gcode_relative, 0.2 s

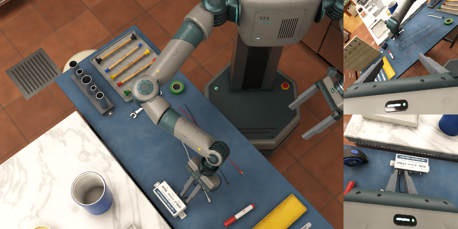R 731 -369 43, 35 -45 -82, -78 -63 1, 22. L 546 28 307, 32 -69 -65, -94 -15 -30, 128. Camera 1167 -322 1693, -43 -6 -90, 0 100 -6

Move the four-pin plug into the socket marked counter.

T1 G91 G1 X0.2 Y0.0 Z-2.1
